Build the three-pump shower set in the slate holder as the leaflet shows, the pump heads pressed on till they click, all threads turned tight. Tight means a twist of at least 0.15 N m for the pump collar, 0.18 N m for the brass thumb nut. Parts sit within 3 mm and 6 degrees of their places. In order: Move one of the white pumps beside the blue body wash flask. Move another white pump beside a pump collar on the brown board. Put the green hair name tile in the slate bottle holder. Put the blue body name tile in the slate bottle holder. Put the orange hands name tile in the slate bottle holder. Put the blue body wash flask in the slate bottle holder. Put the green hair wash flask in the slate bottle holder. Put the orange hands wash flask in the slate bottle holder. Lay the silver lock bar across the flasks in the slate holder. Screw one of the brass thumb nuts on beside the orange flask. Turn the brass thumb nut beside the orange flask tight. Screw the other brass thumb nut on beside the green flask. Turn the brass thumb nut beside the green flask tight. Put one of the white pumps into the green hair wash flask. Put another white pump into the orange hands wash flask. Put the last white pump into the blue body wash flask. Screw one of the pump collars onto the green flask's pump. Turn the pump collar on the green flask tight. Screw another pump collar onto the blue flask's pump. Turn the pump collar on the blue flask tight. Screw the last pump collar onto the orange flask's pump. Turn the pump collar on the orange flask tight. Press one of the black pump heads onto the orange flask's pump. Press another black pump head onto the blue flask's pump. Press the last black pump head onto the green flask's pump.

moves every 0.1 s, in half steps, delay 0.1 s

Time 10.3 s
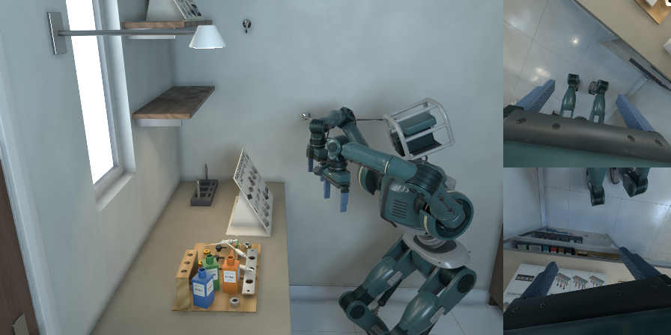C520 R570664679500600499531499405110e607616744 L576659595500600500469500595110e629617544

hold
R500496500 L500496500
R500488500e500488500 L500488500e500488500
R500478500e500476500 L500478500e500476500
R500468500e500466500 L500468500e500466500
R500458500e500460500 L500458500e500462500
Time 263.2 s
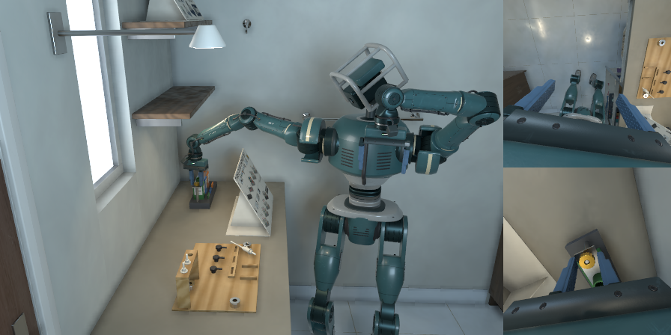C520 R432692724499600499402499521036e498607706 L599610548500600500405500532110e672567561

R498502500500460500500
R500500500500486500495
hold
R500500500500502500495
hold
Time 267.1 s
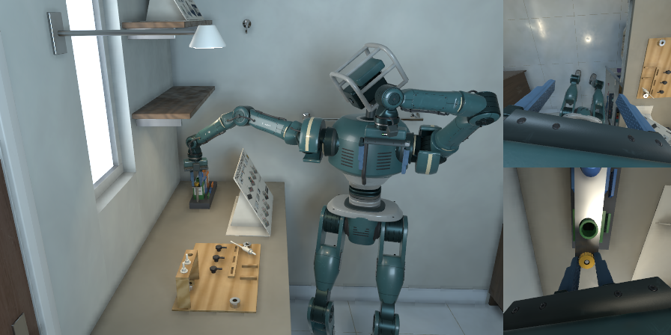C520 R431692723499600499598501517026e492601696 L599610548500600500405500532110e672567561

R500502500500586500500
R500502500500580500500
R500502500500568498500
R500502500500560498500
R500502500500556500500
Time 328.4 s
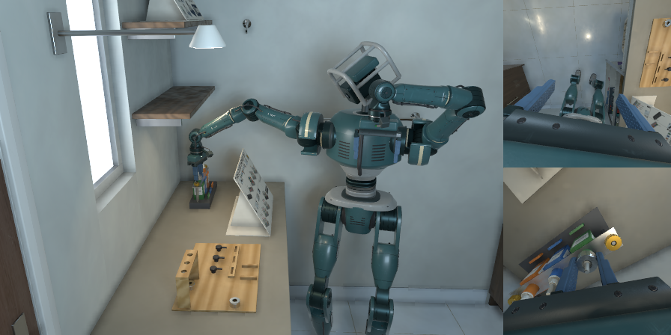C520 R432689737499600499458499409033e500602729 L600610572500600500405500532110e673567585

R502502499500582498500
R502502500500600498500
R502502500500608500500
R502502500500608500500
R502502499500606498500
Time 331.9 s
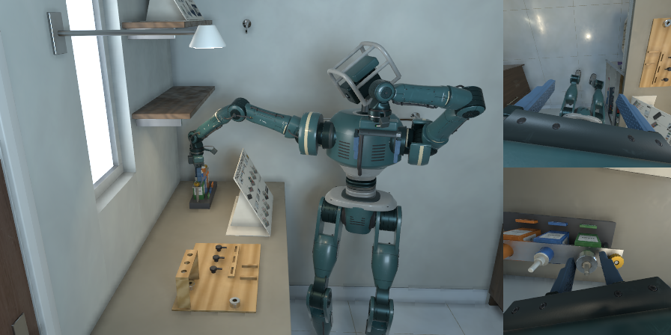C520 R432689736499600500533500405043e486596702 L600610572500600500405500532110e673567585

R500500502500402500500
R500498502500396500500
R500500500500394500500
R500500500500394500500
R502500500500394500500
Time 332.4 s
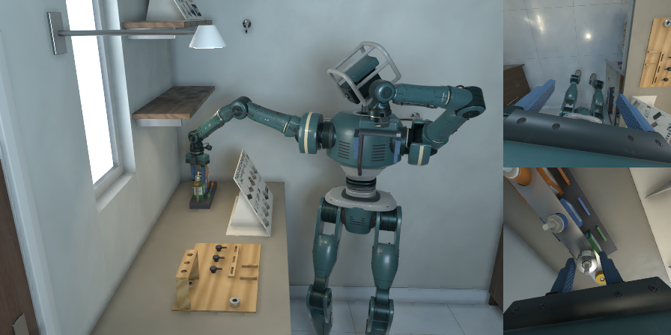C520 R432689736498600500595501468043e489595707 L600610572500600500405500532110e673567585

R500500500500394500500
R500500500500394500500
R500500500500394500500
R500500500500394500500
R500500500500394500500
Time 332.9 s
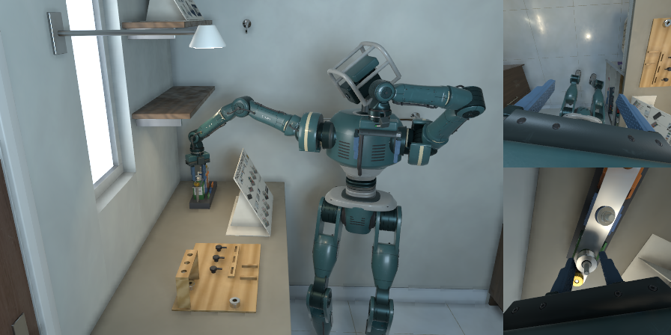C520 R432689736499600499579502561043e491594711 L600610572500600500405500532110e673567585

R500500500500394500500
R500500500500396500500
R500498500500394500500
R500498500500394500500
R500500500500394500500
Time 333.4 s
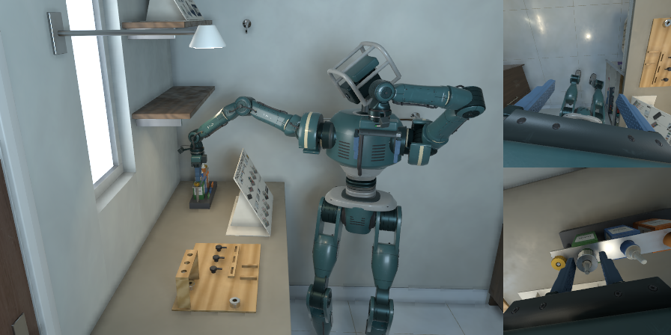C520 R432689737499600499492501600043e493595716 L600610572500600500405500532110e673567585

R500502500500396500500
R500500500500394500500
R500500500500394500500
R500500500500396500500
R500500500500394500500
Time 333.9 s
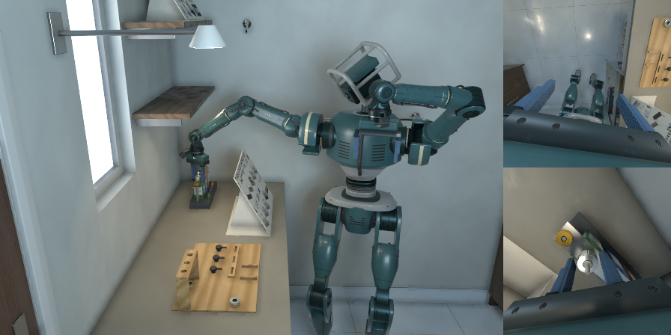C520 R432689737499600499413500549043e495596721 L600610572500600500405500532110e673567585

R500500500500394500500
R500500500500394498500
R500500500500396498500e510516519
R498500500500410500500
R500500500498430500494
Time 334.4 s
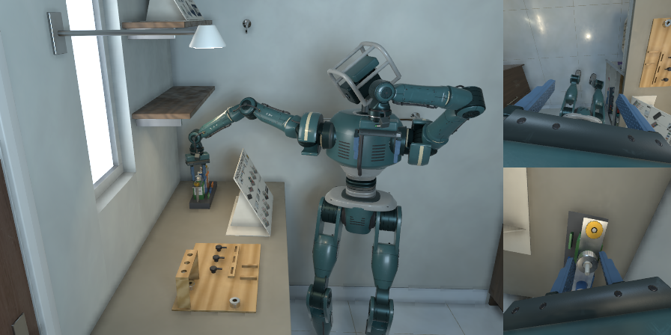C520 R432690737500600499410499456043e498599726 L600610572500600500405500532110e673567585

R500500500500460500500
R500500500500486500494
hold
R500500500500500500494
hold
R500500500500500500494
hold
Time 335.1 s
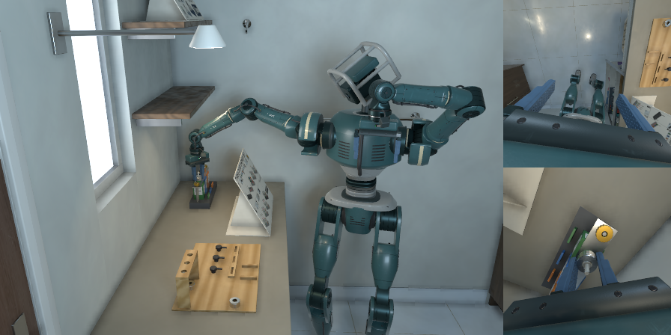C520 R432690737499600499424499435033e499601727 L600610572500600500405500532110e673567585

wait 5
R500500500500530500500
R500502500500560500500
R500502500500584500500
R500502500500598500500
R500502500500604500500
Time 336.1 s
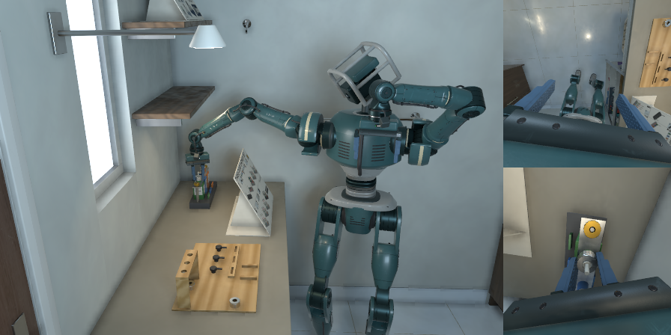C520 R432690737499600499403499477033e498600726 L601610572500600500405500532110e673567585

R500502500500606500500
R500502500500608500500
R500502500500608500500
R500502500500606500500
R500502500500606500500
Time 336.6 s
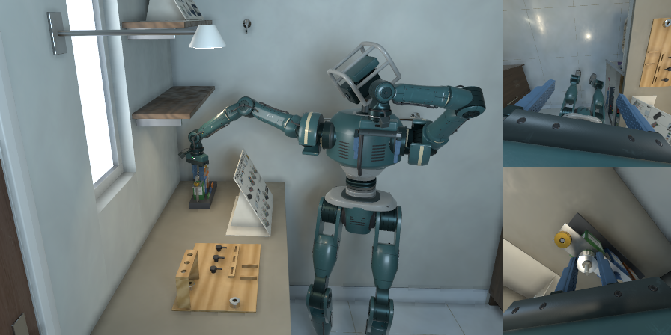C520 R432690737499600499427500569033e495597721 L600610572500600500405500532110e673567585

R500502500500608500500
R502502500500608500500
R502502500500606500500
R502502500500606498500
R500502500500606498500
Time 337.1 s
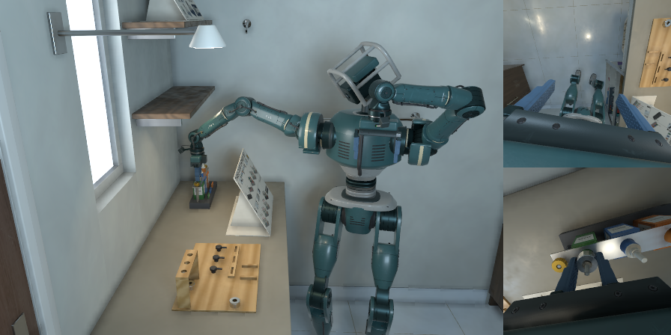C520 R432690737498600499518502598033e493595716 L600610572500600500405500532110e673567585

R500502500500606500500
R502502500500606500500
R502502500500608500500
R500502500500606500500
R500502498500606500500
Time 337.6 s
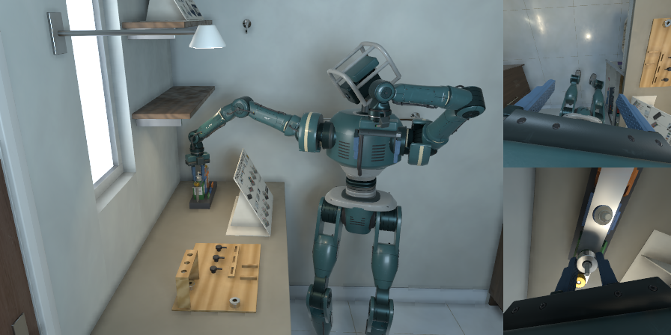C520 R432690737498600499592502538033e490595711 L600610572500600500405500532110e673567585

R500502500500606500500
R500502500500606500500
R500502500500606500500
R500502500500606500500
R500502500500608500500
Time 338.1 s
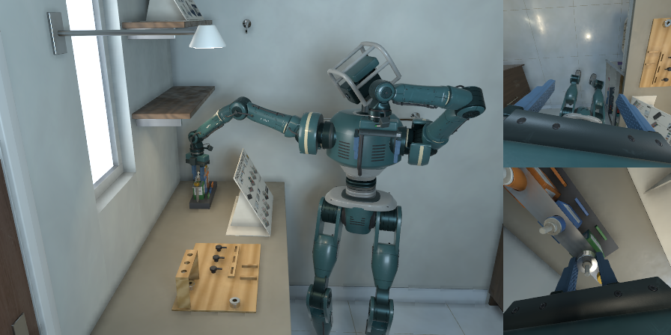C520 R431690736498600500583501444033e488595706 L600610572500600500405500532110e673567585

R500502500500604500500e497502489
R500502500500590500500
R500502500500572500510
R500502500500542500500
hold
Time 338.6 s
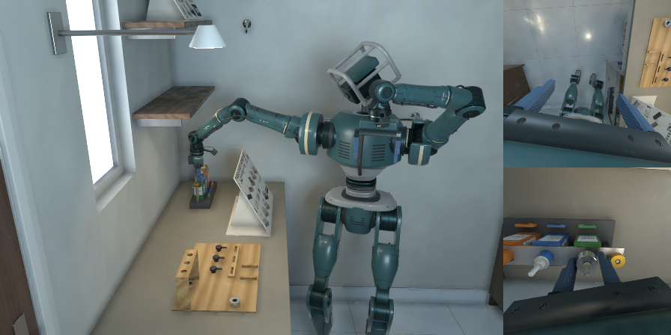C520 R432690736499600500517500401042e487596702 L600610572500600500405500532110e673567585

hold
R498498500500496500500
R498498500500474500500
R500500500500450500500
R502500500500426500500
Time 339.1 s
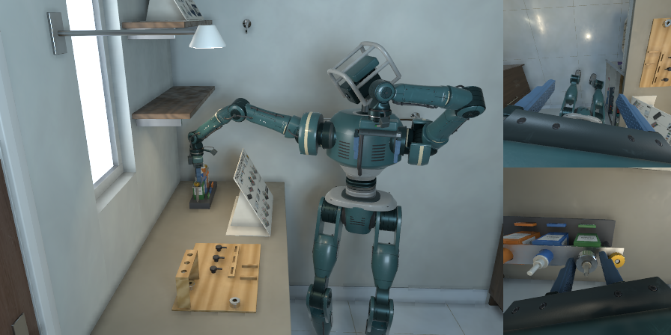C520 R431690736499600500527500404043e487596702 L600610572500600500405500532110e673567585

R500500500500412500500
R500500500500404500500
R500500500500404500500
R500500500500402500500
R500500500500402500500
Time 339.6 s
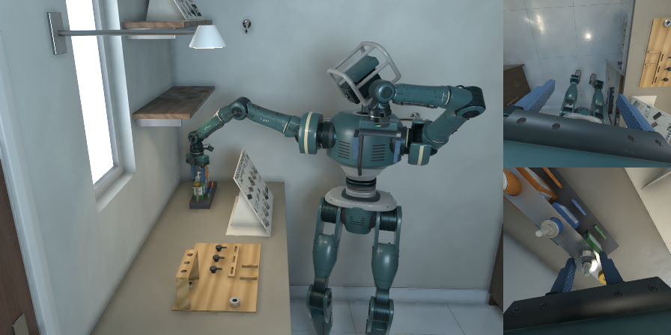C520 R431690736498600500589501455043e488595706 L600610572500600500405500532110e673567585

R500498502500404500500
R500498500500404500500
R500500500500402500500
R502500500500402500500
R500500500500402500500
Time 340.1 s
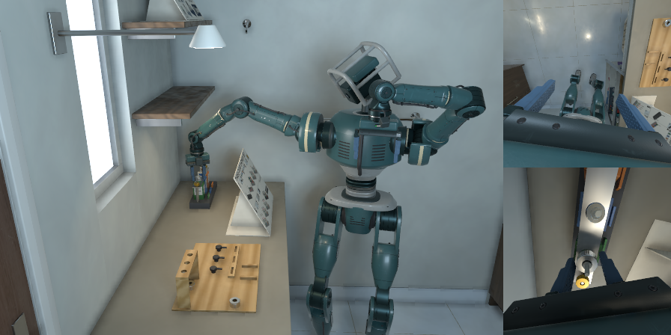C520 R432690736499600499590502543043e490595710 L600610572500600500405500532110e673567585

R500500500500406500500e511502523
R500500500500420500500
R500500500500436500494
R500500500500464500500
R500500500500488500494
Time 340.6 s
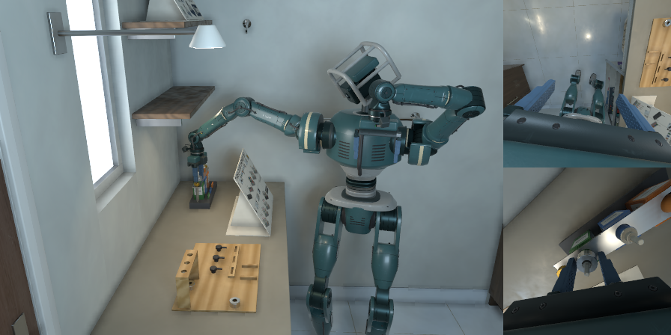C520 R432690737499600499539501592037e492595715 L600610572500600500405500532110e673567585

R500500500500500500494
R500500500500502500494
hold
R500500500500500500494
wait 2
R500500500500524500500
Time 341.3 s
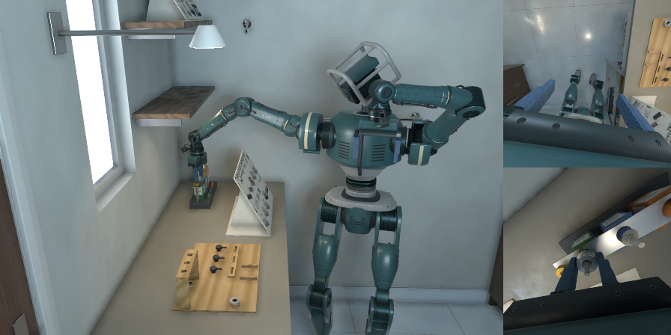C520 R432690737499600499537501593033e492595715 L600610572500600500405500532110e673567585

R500500500500552500500
R500500500500576500500
R500500500500586500500
R500500500500580500500
R500500500500564500510
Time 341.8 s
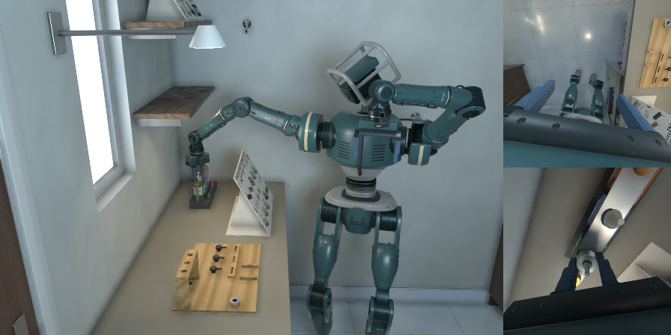C520 R432690736499600499582502557033e491595712 L600610572500600500405500532110e673567585

R500500500500536500509
hold
hold
R500502500500498500500
R500500500500486500500
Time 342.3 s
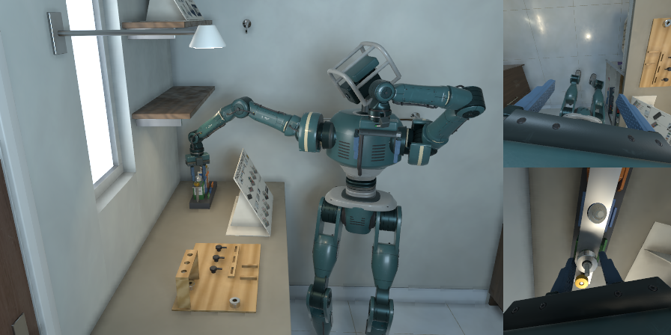C520 R432690736499600499593502538042e490595711 L600610572500600500405500532110e673567585

R500500500500468500500
R500498500500450500500
R500500500500440500500
R500500502500446500500
R500500500500460500494
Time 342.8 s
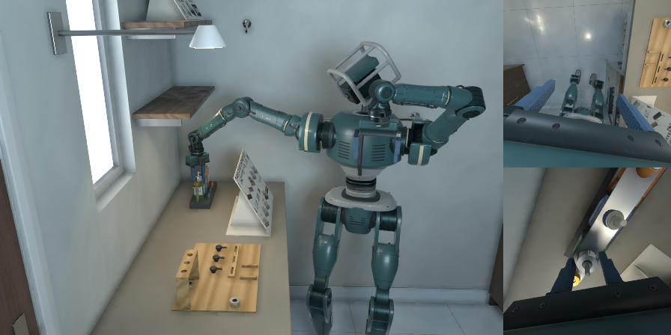C520 R432690736499600499572502570042e491595712 L600610572500600500405500532110e673567585

R500500500500478500500
R500500500500494500494
hold
R500500500500500500494
hold
R500500500500500500494
hold
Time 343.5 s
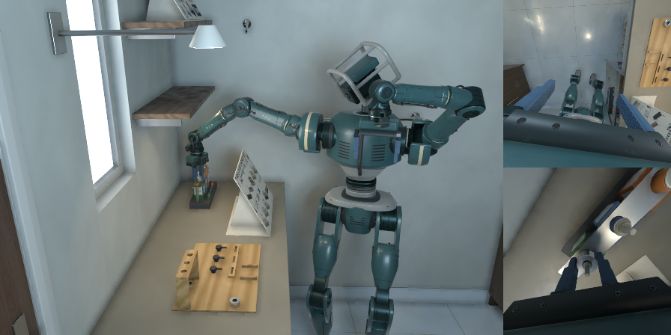C520 R432690737499600499561502579033e491595713 L600610572500600500405500532110e673567585

hold
R500500500500528500500
R500500500500558500500
R500500500500580500500
R500500500500588500500
R500500500500582500500
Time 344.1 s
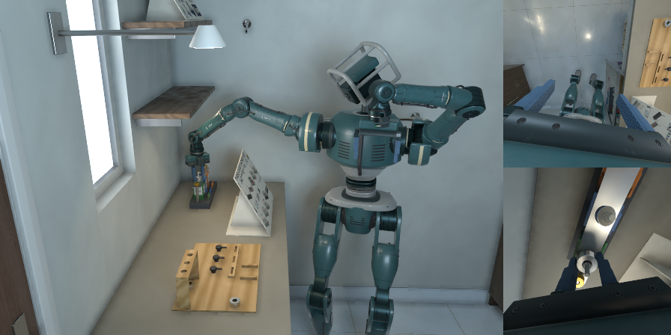C520 R432690737499600499590502544033e490595711 L600610572500600500405500532110e673567585

R500500500500570500500
R500500500500560500500
R500500500500558500500
R500500500500558500500
R500500500500558500500
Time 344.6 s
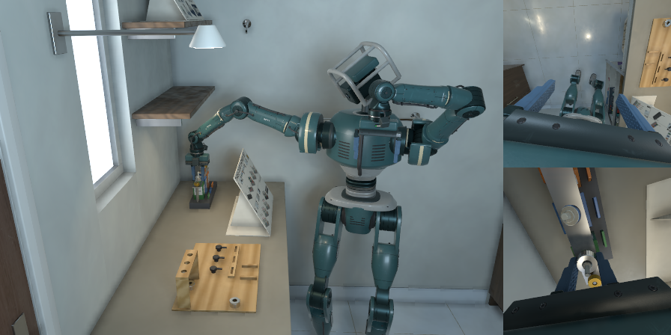C520 R431690736498600499599501484033e489595708 L600610572500600500405500532110e673567585

R500500500500558500500
R500500500500556500500
R500500500500548500500
R500500500500540500500
R500500498500526500500
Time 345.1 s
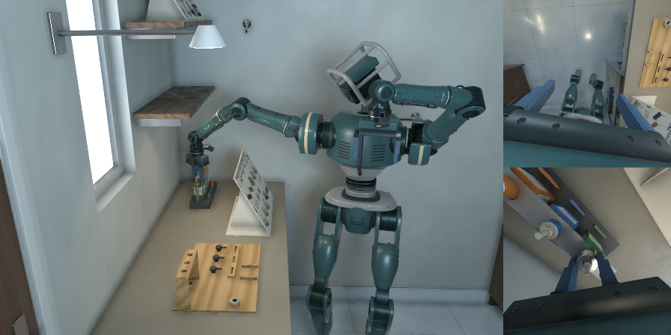C520 R431690737498600499581501441033e488596706 L600610572500600500405500532110e673567585

hold
R502500500
hold
R502500500500504500500
R502500500500514500500
R502500499500528500500
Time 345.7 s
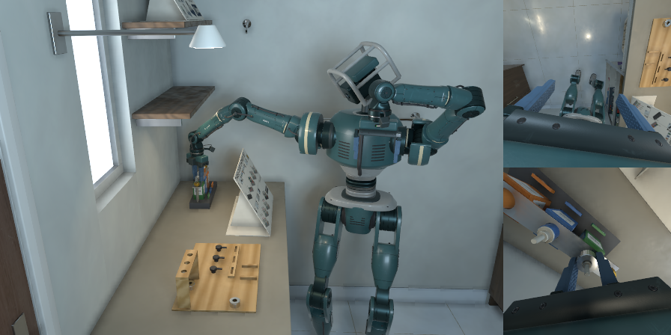C520 R431690736498600499575501434033e488596705 L600610572500600500405500532110e673567585

R500498498500536500500
R500498498500534500504
R502498500500520500500
R502500499500508500500
hold
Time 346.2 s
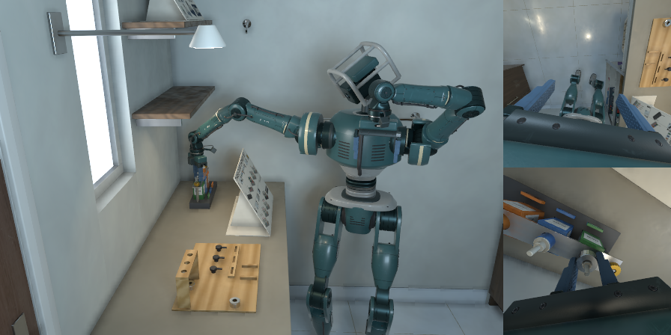C520 R431690736498600500558501418033e487596704 L600610572500600500405500532110e673567585

hold
hold
R500500498498500500504
hold
hold
R500500498500514500500
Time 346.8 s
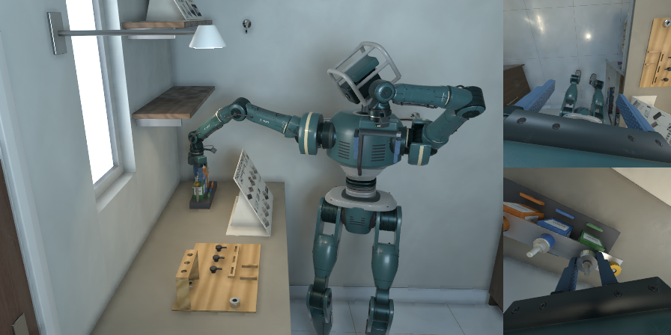C520 R431690736498600500557501418033e487596704 L600610572500600500405500532110e673567585

R500500498500528500500
R502500499498534500500
R502500499498532500500
R504500501500522498500
R502500499500510498500
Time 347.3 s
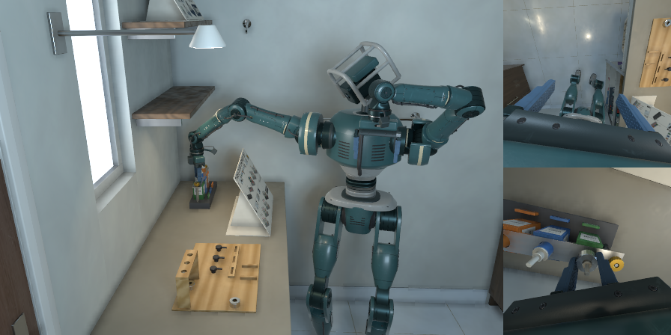C520 R431690736498600499537500407033e487596703 L600610572500600500405500532110e673567585

hold
hold
R502500499500502500513
hold
hold
R498498501
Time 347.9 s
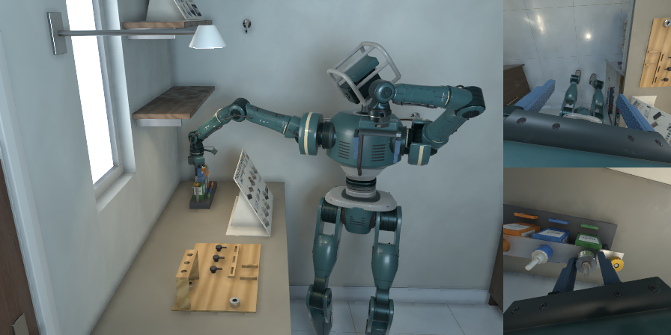C520 R432690736498600499535500406043e487596703 L600610572500600500405500532110e673567585

R498498501500492500500
R500498500500476500500
R500496500500452500500
R500494500500426500500
R500490500500406500504
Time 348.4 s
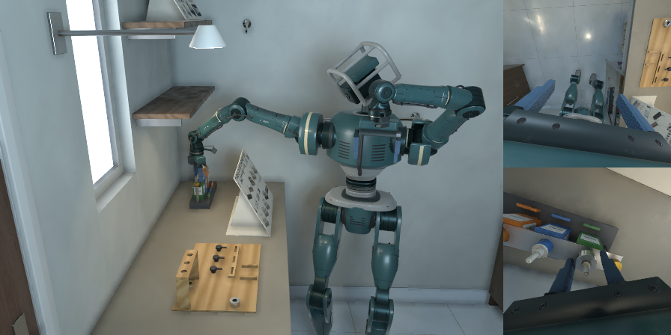C520 R431689736498600500551500414046e487596703 L600610572500600500405500532110e673567585

R500488498498398500500e513488524
R500486500500394500500
R500484500500392502500
R502482500500394500500
R500480500500394500500
